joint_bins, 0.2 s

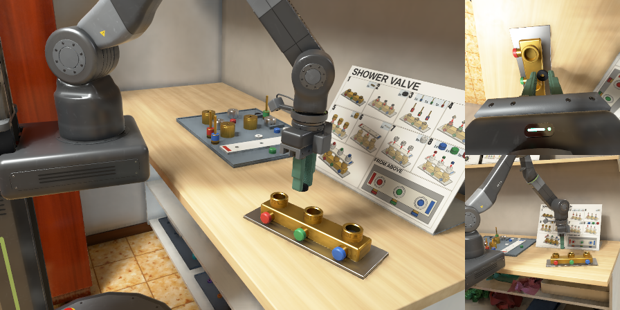R joints 31 51 90 1 39 32, 450 -307 894, 0 1 -100, 90 44 1, 24. Torso joints 539. Base. Camera 53 -951 1258, 33 86 -38, 94 -34 2

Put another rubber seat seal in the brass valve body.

140 133 114 128 138 116 44 128 128 128 128
